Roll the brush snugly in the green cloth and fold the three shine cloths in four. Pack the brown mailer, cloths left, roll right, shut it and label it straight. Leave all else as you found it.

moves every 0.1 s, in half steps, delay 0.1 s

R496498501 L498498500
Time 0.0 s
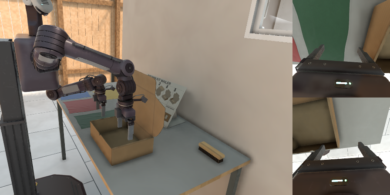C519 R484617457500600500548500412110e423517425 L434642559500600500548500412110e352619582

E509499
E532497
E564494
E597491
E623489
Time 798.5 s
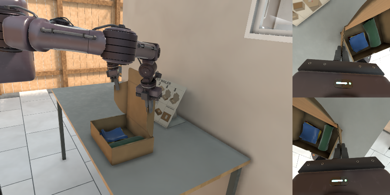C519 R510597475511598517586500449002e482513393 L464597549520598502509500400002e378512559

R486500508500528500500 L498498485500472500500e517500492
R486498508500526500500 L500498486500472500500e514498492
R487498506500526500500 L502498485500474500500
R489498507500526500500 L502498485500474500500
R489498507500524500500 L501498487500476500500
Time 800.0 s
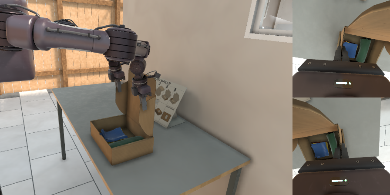C519 R504597481518598509545500411002e482514404 L467597541515598512562500421002e387514554

hold
hold
hold
R499498497 L499498502
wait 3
R495500497502502497500 L493500496502498497500
R492502495504504493500 L490502494504496493500
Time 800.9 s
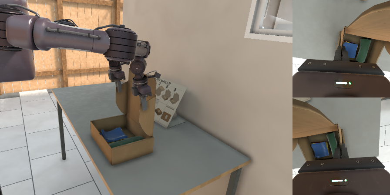C519 R504597481518598509545500411002e482514403 L467597541516598513562500421002e386514555

R489502491505504492500 L486502491505498492500
R489502491504502493500 L486502491504498493500
R489504491504502493500 L485504493504498493500
R489504491505502492500 L487506494505498492500
R488504490505502492500 L488504493505498492500
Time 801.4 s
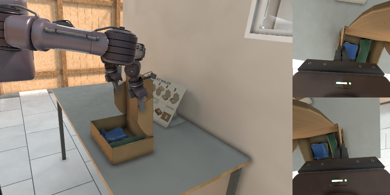C519 R502599480525596514544501410002e482515398 L464599539523596517562499422002e382516557

R488504490505502492500 L485504493505498492500
R488506490505502492500 L485506493505498492500
R486506491505502492500 L485506493505498492500
R485506490505502492500 L485508493505498492500
R486508489506502490500 L485508490506498490500
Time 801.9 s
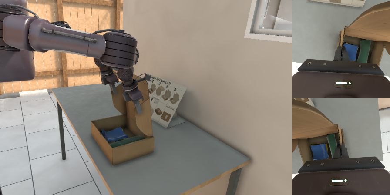C519 R499601477533592518544502410002e482517393 L461601537531593522562498422002e377518559

R485508490506500490500 L484508492506498490500
R486508489506502490500 L484508492506498490500
R485510490506502490500 L484510492506498490500
R485510490506502490500 L485510490506498490500
R486510489506502490500 L485510490506500490500e492502502
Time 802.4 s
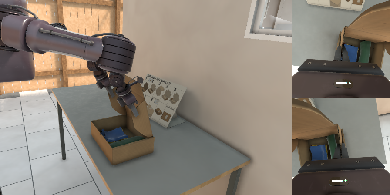C519 R495604475542587524544503410002e481519388 L457604535540587528562497422002e372520560

R486512489506502490500 L485512490506500490500
R485512490506500490500 L485512490507498488500
R485512490506500490500 L485512490507498488500
R486512491508502491500e498504492 L485514490506498490500
R486514491508502491500 L486514491506498490500
